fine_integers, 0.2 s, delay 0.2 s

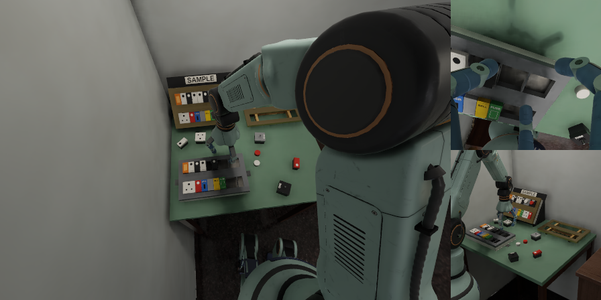R 370 263 82, -6 0 -100, 8 -100 0, 71, tips 0 -43 147, 39 22 147, -38 22 147. Base. Camera 41 219 666, 49 7 -87, 13 -99 0
37001,26306,8155,31351,1276,-1011,7134,0,-4252,14651,3855,2190,14651,-3817,2217,14668,0,0,0

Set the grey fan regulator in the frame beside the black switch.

43407,19137,8141,31296,-2962,-507,6893,0,-4232,14652,3723,2128,14653,-3706,2150,14670,0,-8,1
